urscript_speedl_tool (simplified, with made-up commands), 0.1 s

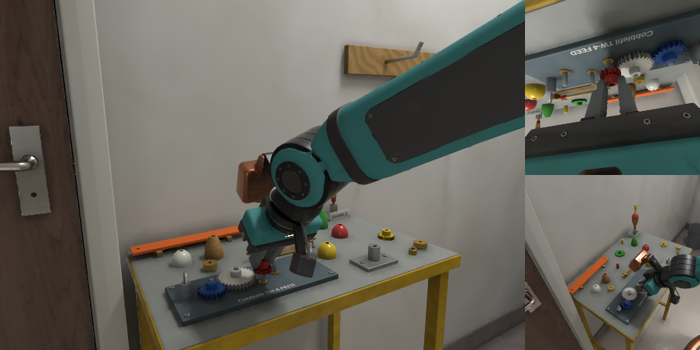R -5 235 533, -30 77 57, -89 0 -46, 17. Camera 289, 0 17 98, 100 2 0

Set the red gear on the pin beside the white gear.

speedl(in_tool([0.025, -0.002, 0.025, 0.00, 0.00, 0.00]), a=5)
rq_move(254)
